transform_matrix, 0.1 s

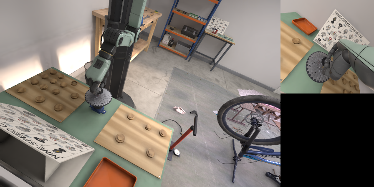R 439 -316 151, 0 0 -100, 66 -75 0, 7, tips 21 37 129, 24 73 133, 8 54 76, -13 51 67. Base. Camera 900 -448 637, -55 48 -68, 43 87 26
matrix: 0.747 0.665 0.004 0.439 0.665 -0.747 0.000 -0.316 0.003 0.003 -1.000 0.151; gripper: 0.007; thumb: 0.021 0.037 0.129; index: 0.024 0.073 0.133; middle: 0.008 0.054 0.076; ring: -0.013 0.051 0.067
base: 0.000 0.000 0.000

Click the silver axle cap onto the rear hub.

matrix: 0.747 0.665 0.004 0.439 0.665 -0.747 0.000 -0.316 0.002 0.003 -1.000 0.151; gripper: 0.018; thumb: 0.022 0.028 0.129; index: 0.023 0.083 0.131; middle: 0.008 0.053 0.082; ring: -0.013 0.050 0.072
